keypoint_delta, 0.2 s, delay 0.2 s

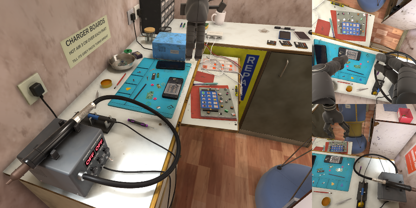R 118 297 611, 0 100 0, -12 0 -99, 74, tips 0 -56 177, 15 41 170, -15 41 170. Base. Camera 1382, -2 66 75, 100 4 0

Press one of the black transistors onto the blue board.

R500501500495499468503500533t500518485i500484489m500484489
